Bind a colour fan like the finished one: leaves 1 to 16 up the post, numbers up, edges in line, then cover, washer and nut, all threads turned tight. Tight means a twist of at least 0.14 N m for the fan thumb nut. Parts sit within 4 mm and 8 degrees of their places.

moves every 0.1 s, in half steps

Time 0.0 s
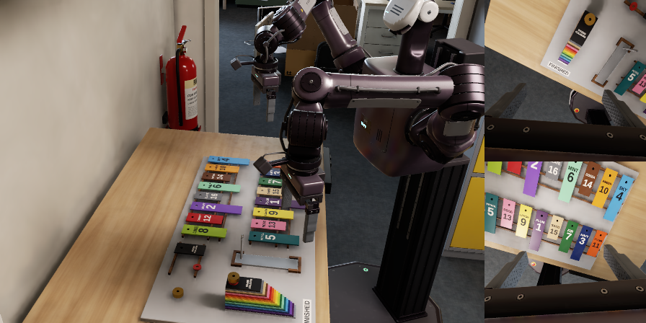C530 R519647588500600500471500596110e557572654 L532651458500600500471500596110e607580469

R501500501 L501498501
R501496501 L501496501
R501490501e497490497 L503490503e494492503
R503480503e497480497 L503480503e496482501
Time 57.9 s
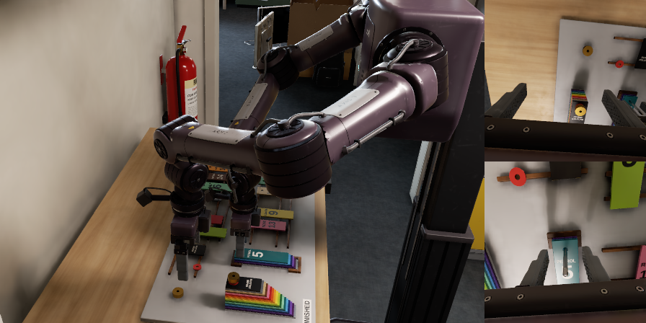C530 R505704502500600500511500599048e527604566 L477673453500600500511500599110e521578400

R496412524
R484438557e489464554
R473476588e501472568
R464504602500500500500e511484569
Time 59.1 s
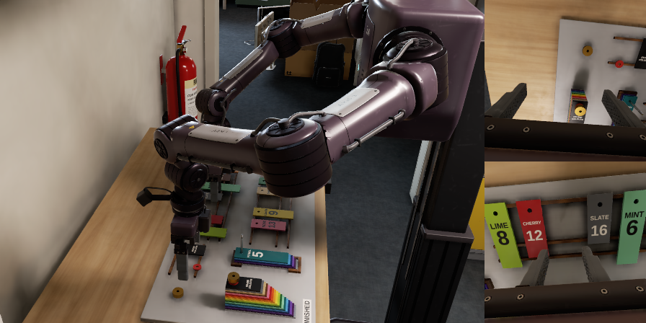C530 R484701558500600500511500599048e533594599 L477673453500600500511500599110e522578400

R467522599
R469522598
R470522594
R477518575
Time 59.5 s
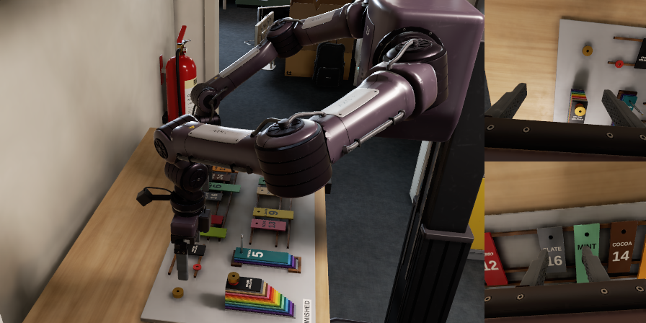C530 R476707579500600500511500599048e534594601 L477673453500600500511500599110e522578400

R485510553
R493504527
hold
hold
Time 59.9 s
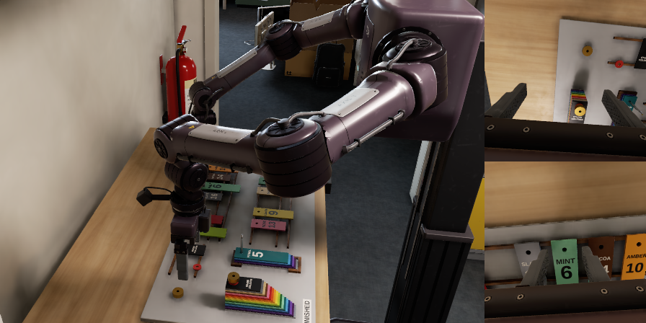C530 R474709587500600500511500599048e533595599 L477673453500600500511500599110e522578400

hold
hold
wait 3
R503498497
hold
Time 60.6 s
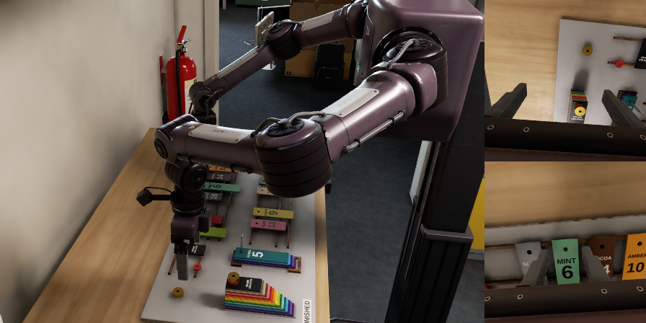C530 R474709586500600500511500599048e533595599 L477673453500600500511500599110e522578400

hold
hold
R504514501
R506526503
R504520501
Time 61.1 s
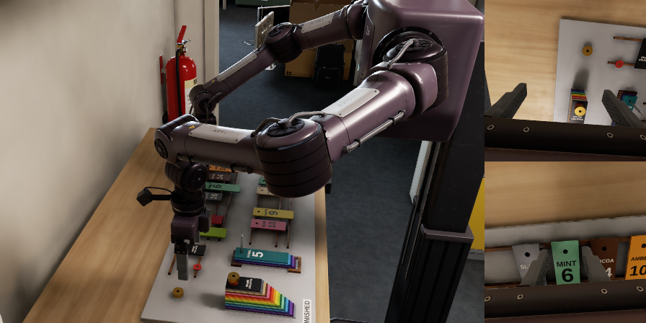C530 R474711586500600500511500599048e533597597 L477673453500600500511500599110e522578400

R503508500
R503502500
hold
R504498501500500500486
hold
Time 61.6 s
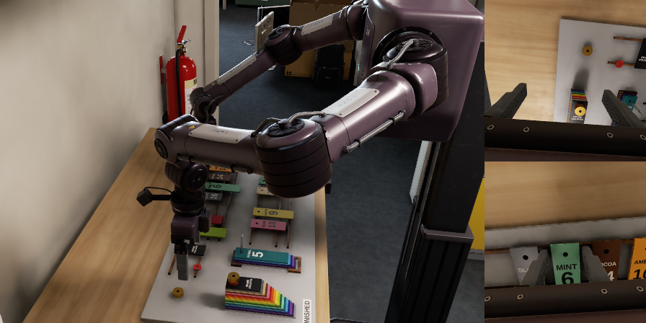C530 R474713586500600500511500599048e533598596 L477673453500600500511500599110e522578400

hold
hold
hold
hold
R503494500500500500493
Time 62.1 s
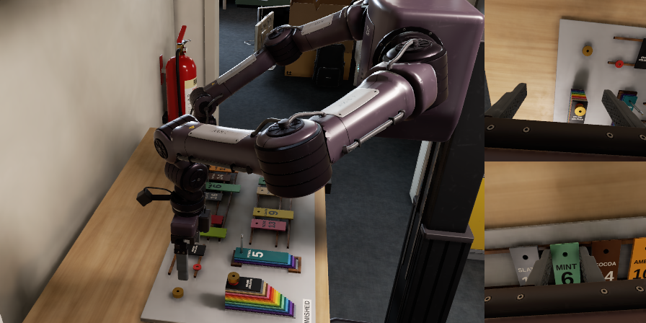C530 R474713586500600500511500599039e533598596 L477673453500600500511500599110e522578400

R503474500500500500504
R506452491
R516448460e502470524
R530454429497500497500e500478514
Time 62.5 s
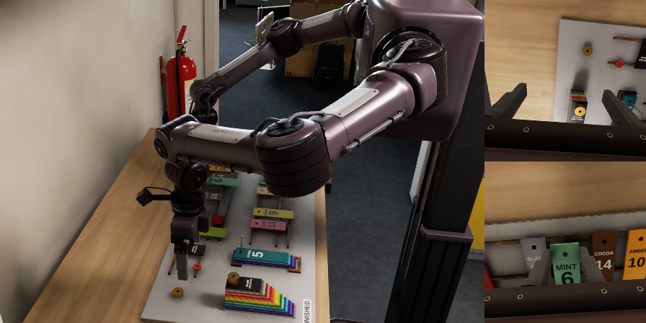C530 R475707585500600500511500599039e534593602 L477673453500600500511500599110e522578400

R534466410496500496500e497492500
R536474403e493500490
R537480402497500497500e490504482
R536480403494500497500e487504479
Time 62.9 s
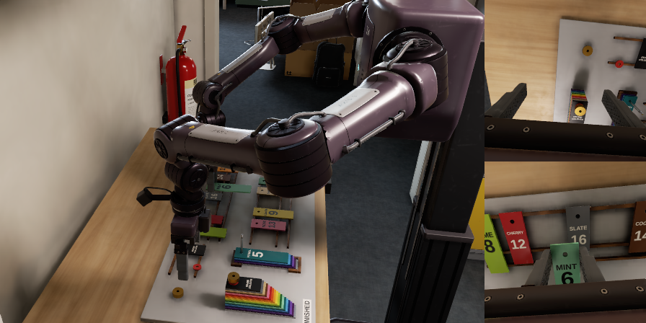C530 R483699562502600498511502599039e534592602 L477673453500600500511500599110e522578400

R537480402494500497500
R536478403496500496500
R537480405496500496500
R537480405497500497500
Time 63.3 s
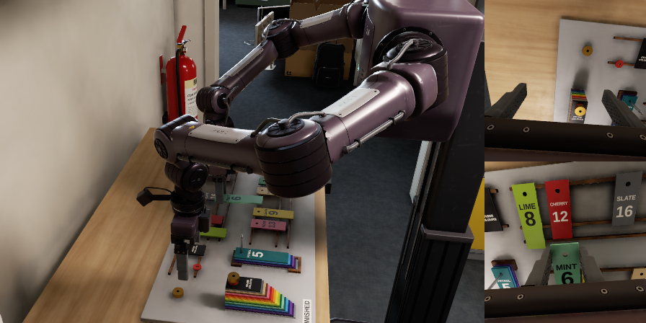C530 R491695540505600494511505599039e531594596 L477673453500600500511500599110e522578400

R538480403497500497500
R537480405494500497500e480506452
R537482405494500497500
R536486406496500496500
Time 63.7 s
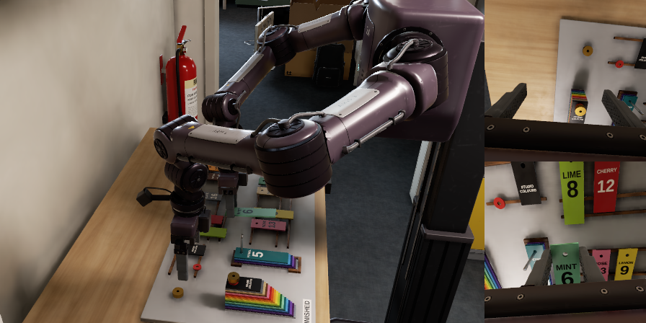C530 R499691519507599491512508599039e527596586 L477673453500600500511500599110e522578400

R533494415496500496500
R527500429
R519510455497500500500
R510516476
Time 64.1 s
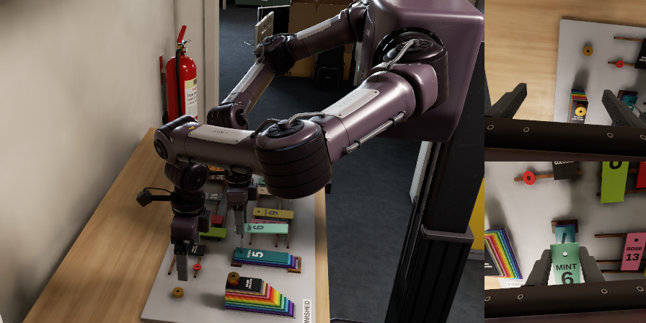C530 R505691503509599489512510599039e526600575 L477673453500600500511500599110e522578400

R506514491
R504508499
R501506501
R501506501
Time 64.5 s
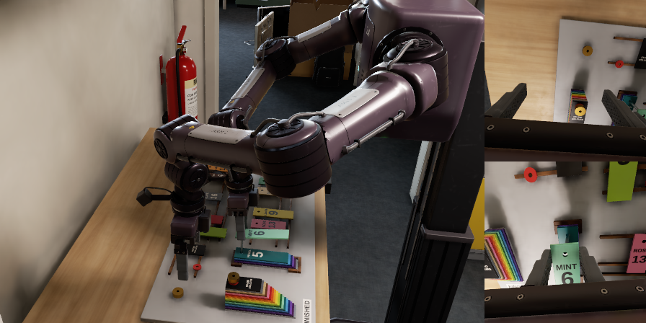C530 R505694501509599489512510599039e526601574 L477673453500600500511500599110e521578400

hold
hold
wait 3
R501498504
hold
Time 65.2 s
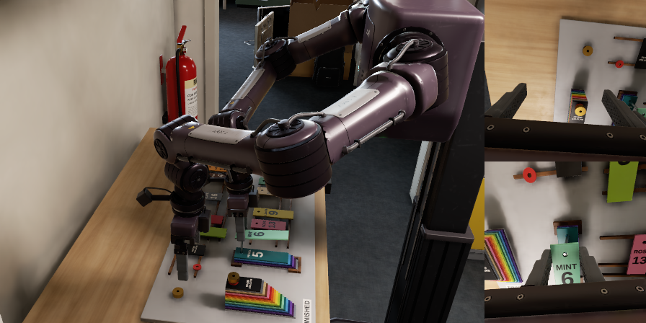C530 R505694501509599489512510599039e526601574 L477673453500600500511500599110e522578400

hold
hold
R503502503
R503512503
R501524501503500500500
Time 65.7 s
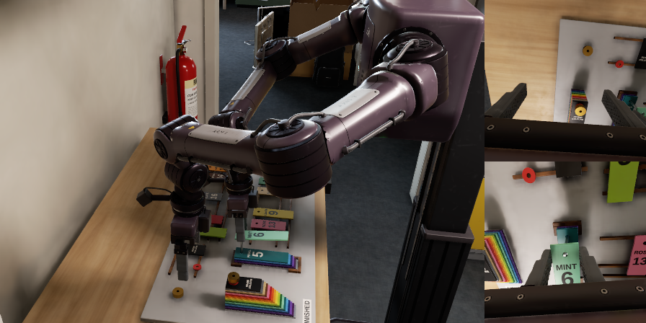C530 R505696502509599489512510599039e526602574 L477673453500600500511500599110e522578400

R503534500507500504500
R503542500511500511500e500510466
R503546500513500513500e501510462
R501542501513500510500
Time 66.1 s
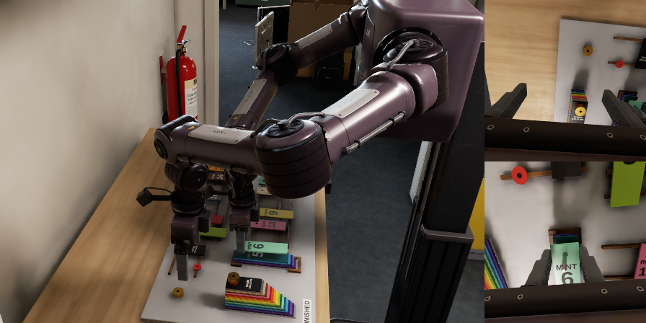C530 R505704501504600495511504599039e527604567 L477673453500600500511500599110e522578400

R503526503509500506500
R504510501503500503510
R501502501499500501509
R501500501
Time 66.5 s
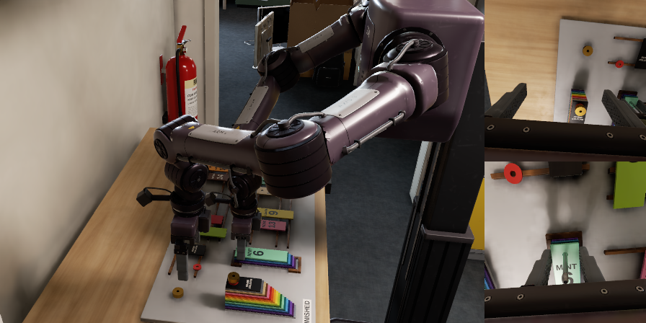C530 R505709501500600500511500599040e528606564 L477673453500600500511500599110e521578400

R503500503500500500500
hold
R501498501
hold
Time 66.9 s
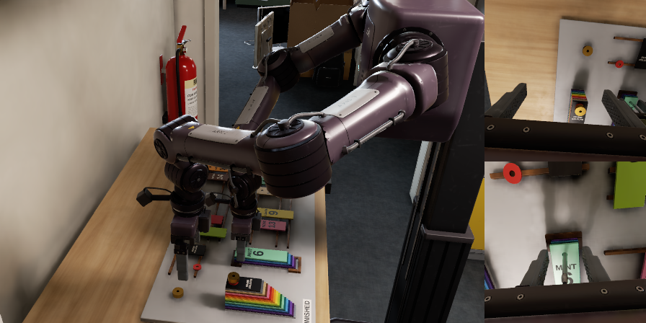C530 R505709501500600500511500599048e528606564 L477673453500600500511500599110e521578400

hold
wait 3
R501474501
R503448503
R504426510
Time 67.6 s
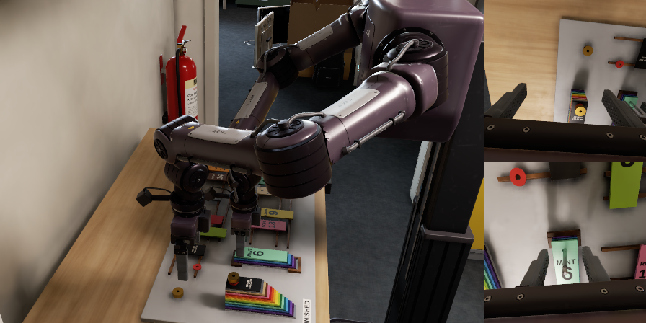C530 R505703501500600500511500599048e527604566 L477673453500600500511500599110e521578400

R509418523
R512440554e495470559
R518474585e507478579
R524500599
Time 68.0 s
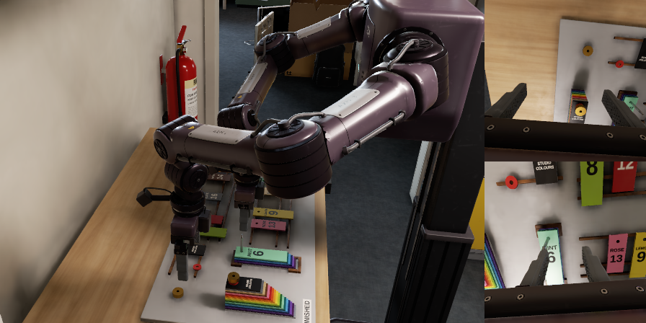C530 R507691510500600500511500599048e526598580 L477673453500600500511500599110e521578400

R522514600
R521518599
R522520597
R522522597e542486572
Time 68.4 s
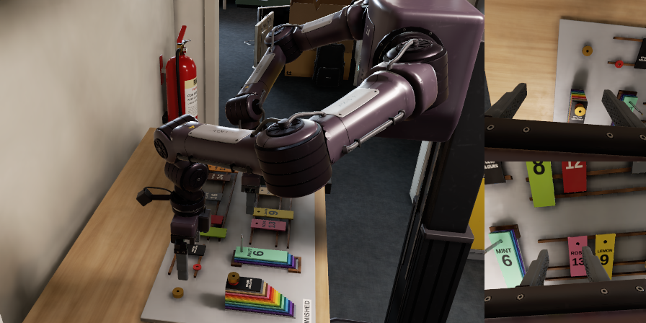C530 R511695535500600500511500599048e534597599 L477673453500600500511500599110e522578400

R522522597e543482567
R520520597e547484563
R521520599e552484559
R522520597e553482555
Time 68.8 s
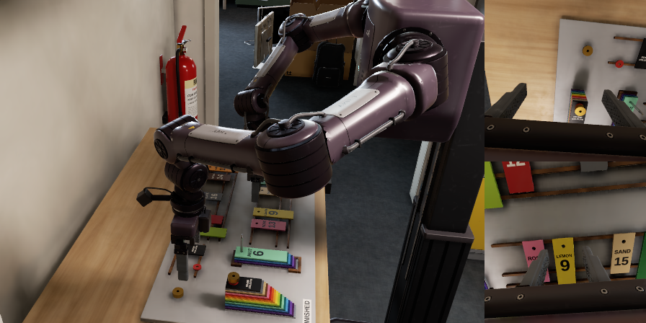C530 R515700556500600500511500599048e545593614 L477673453500600500511500599110e522578400

R522522597e553484546
R521522599e551482542
R521520596e549482536
R520520595e546482531
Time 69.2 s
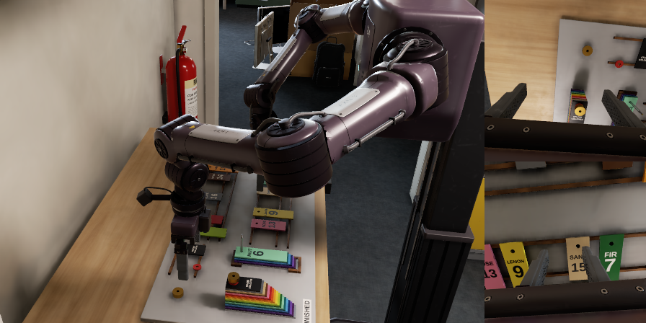C530 R520705578500600500511500599048e557589624 L477673453500600500511500599110e522578400

R519520592
R516514572
R512510551
R506504525
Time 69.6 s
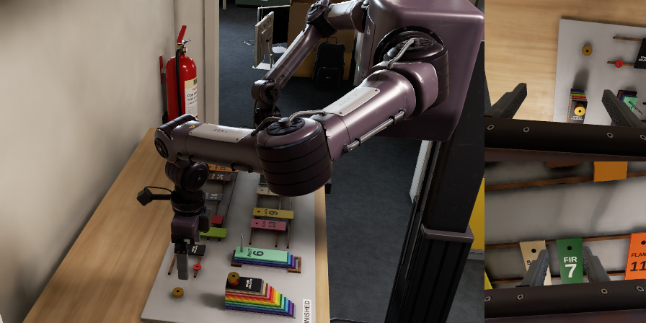C530 R523708595500600500511500599048e565586629 L477672453500600500511500599110e521578400

hold
hold
hold
hold
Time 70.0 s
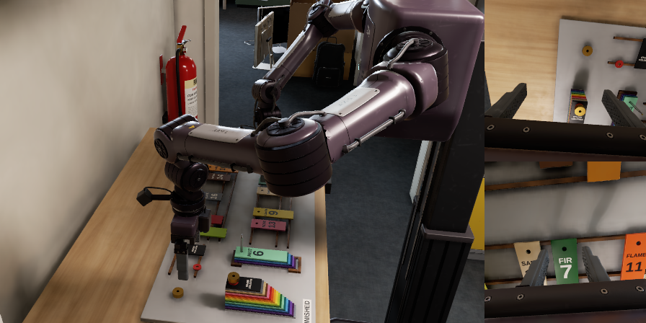C530 R523708596500600500511500599048e565586629 L477673453500600500511500599110e521578400

R503500497
R501500496
hold
hold
hold
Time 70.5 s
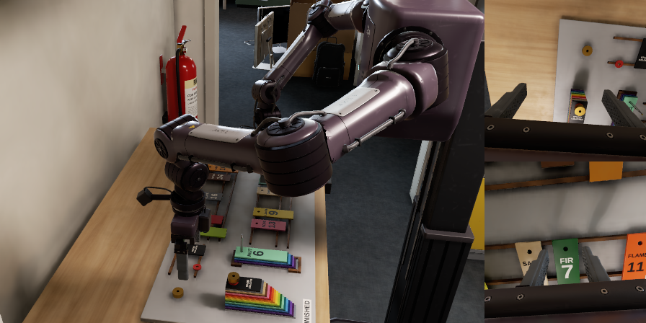C530 R523709595500600500511500599048e565587629 L477673453500600500511500599110e521578400

R503514500
R503526500
R501520499
R500508500
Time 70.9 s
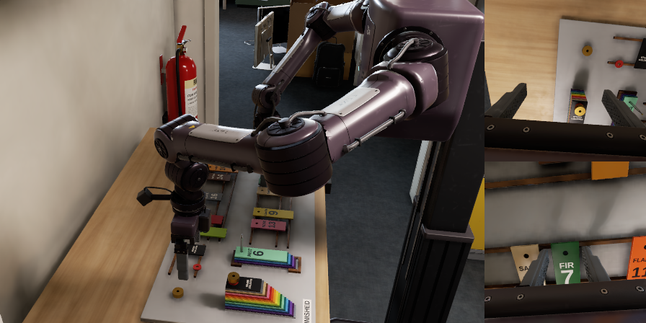C530 R523713595500600500511500599048e564589628 L477673453500600500511500599110e521578400

hold
hold
R501500499500500500486
R501500499
hold
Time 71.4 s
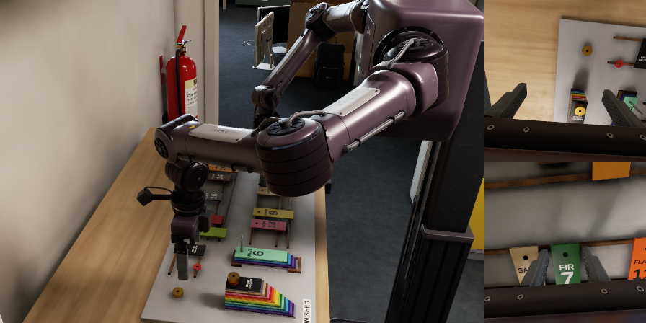C530 R523713595500600500511500599046e564589627 L477673453500600500511500599110e522578400

hold
hold
hold
R503494500500500500493
R501472499500500500504
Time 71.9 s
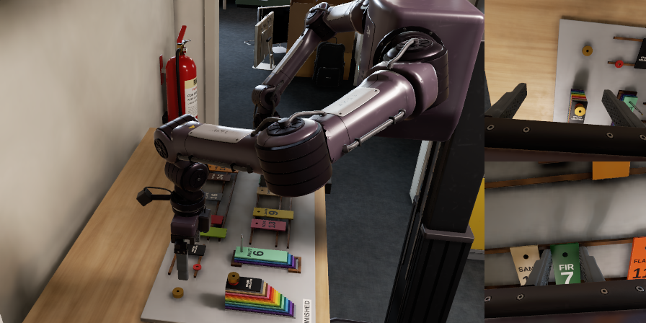C530 R523712595500600500511500599039e564589628 L477673453500600500511500599110e521578400

R498450490
R492448456e486484500
R486458420497500497500e462498485
R482468398e447516471
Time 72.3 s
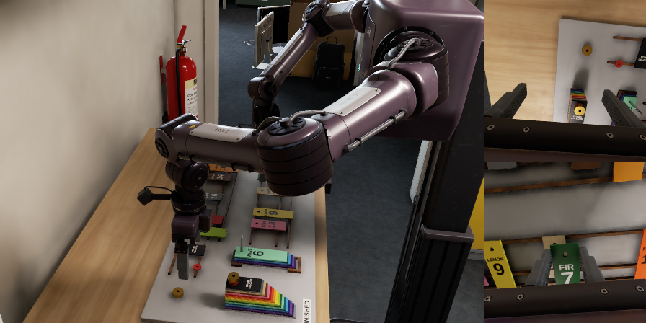C530 R521703586501600499511501599039e562586628 L477672453500600500511500599110e522578400

R479476393497500497500e440520464
R482480393496500496500e436520457
R480480394e437518453
R482482396496500499500
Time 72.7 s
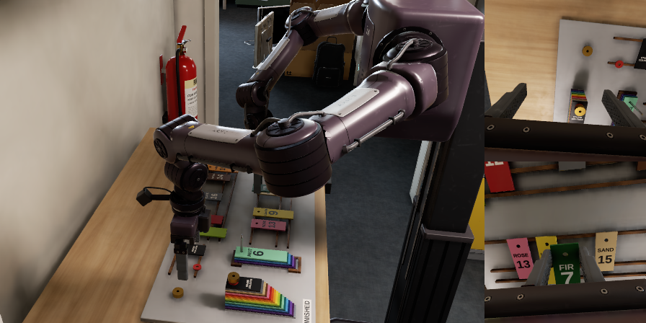C530 R516698559503600496511503599039e549590618 L477673453500600500511500599110e522578400

R482480396494500497500
R482480396496500496500
R480480397497500497500e441514429
R482480396496500499500e447510426
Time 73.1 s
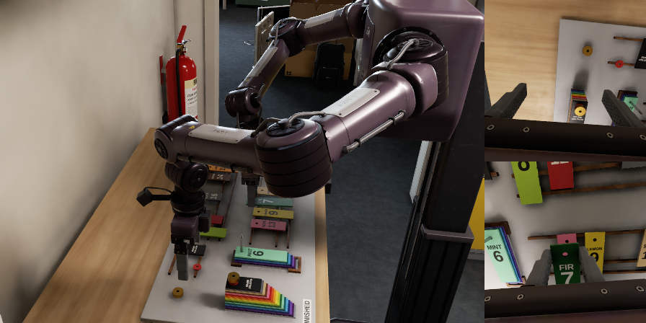C530 R512693536506600493512506599039e537595604 L477673453500600500511500599110e522578400

R482480396496500499500e452510423
R480482397497500497500
R482484398496500496500
R483490405
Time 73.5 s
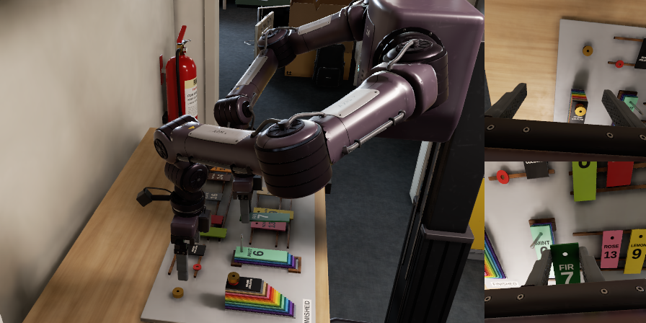C530 R507690512508599491512508599039e527597586 L477673453500600500511500599110e522578400

R486500420496500499500
R491510446
R495516473
R500512492
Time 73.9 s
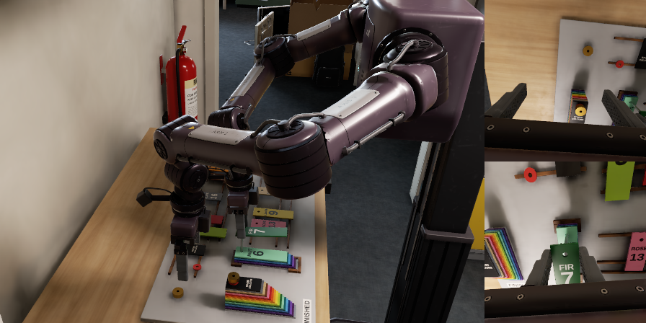C530 R505693501509599489512510599039e525599574 L477673453500600500511500599110e522578400

R501508499
R501506501
R501506501
R501504501
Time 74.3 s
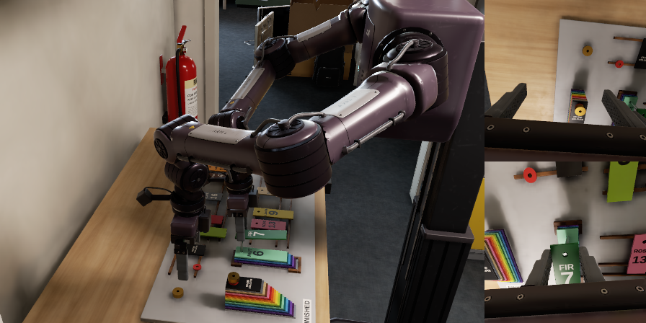C530 R505694501509599489512510599039e525600573 L477673453500600500511500599110e522578400

hold
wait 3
R503498503
R503498506
hold
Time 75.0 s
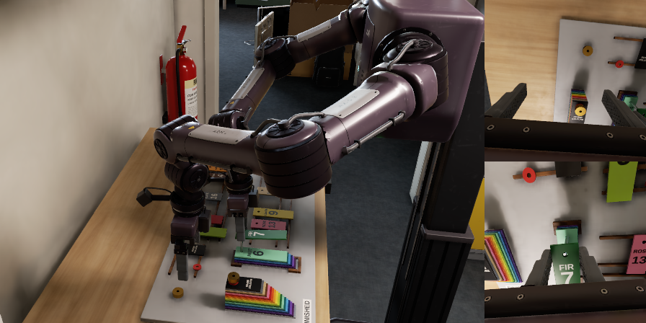C530 R505694502509599489512510599039e525600573 L477673453500600500511500599110e522578400

hold
hold
R501512501e497498489
R501526501
R501534501506500506500
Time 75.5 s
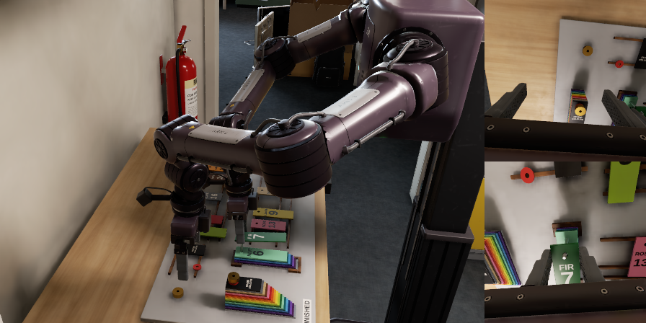C530 R505697502509599489512510599039e525601572 L477673453500600500511500599110e522578400

R503538500513500510500
R503540500514500511500
R503538500514500511500
R503524500
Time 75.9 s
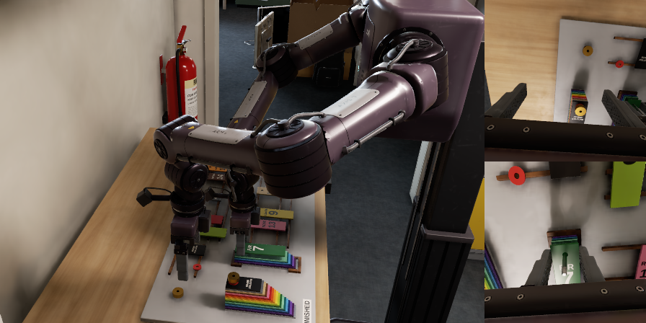C530 R505706501501600499512500599039e527604565 L477673453500600500511500599110e521578400

R501510501501500504510
R503502503499500501509
R503500503
hold
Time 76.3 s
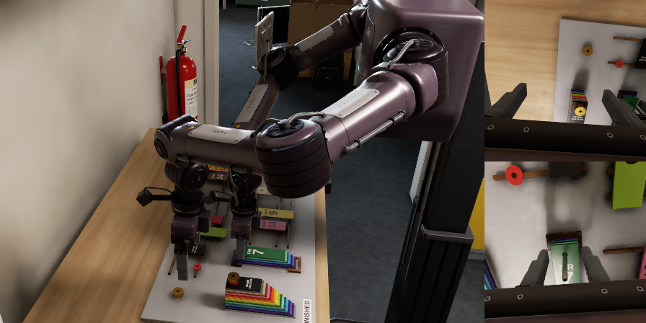C530 R505708501500600500512500599049e527605564 L477673453500600500511500599110e521578400

hold
hold
hold
hold
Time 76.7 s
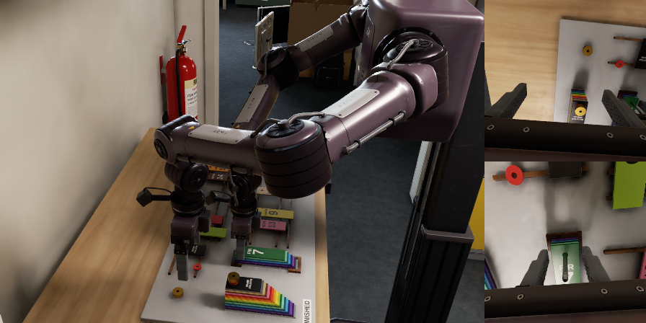C530 R505708501500600500512500599048e527605564 L477673453500600500511500599110e521578400

R503474503
R500448503
R494428506e482466516
R487420513e480458517
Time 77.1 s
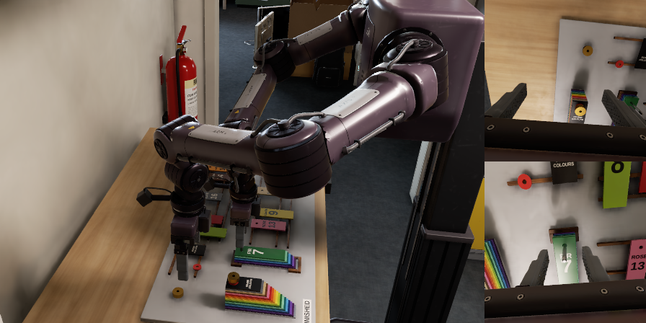C530 R504696502499600500512500599048e525601567 L477673453500600500511500599110e521578400

R464450532
R438492549
R427524557
R429536556
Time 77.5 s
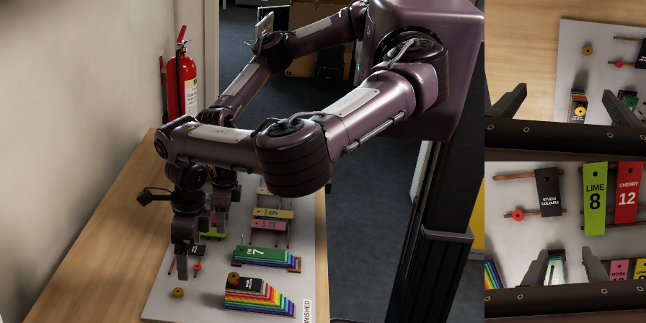C530 R490695512500600500512500599048e523596571 L477673453500600500511500599110e521578400

R431540556
R430540555
R431538553
R436536552
